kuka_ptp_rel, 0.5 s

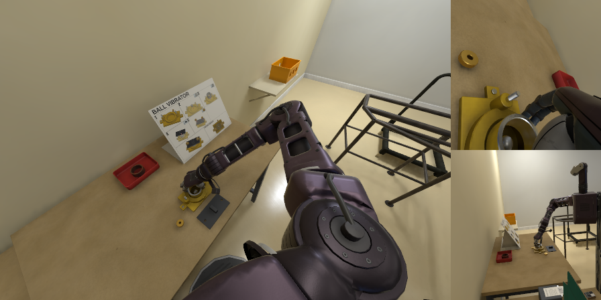R joints 82 49 -124 112 34 -24 34, 435 -107 52, 13 -7 -99, 47 88 0, 52, tips 13 7 105, 19 72 106, 5 72 105, -9 36 47, -18 35 43. Torso joints 771. Base. Head -34 49. Camera 116 -47 639, 54 -37 -75, -56 -83 0

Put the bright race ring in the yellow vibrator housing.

PTP_REL {A1 -1.51, A2 0.00, A3 0.78, A4 -0.27, A5 -1.28, A6 -0.22, A7 0.41}
GRIP(37.4)
SET_thumb({thumb_x -1.3, thumb_y -0.3, thumb_z 0.0})
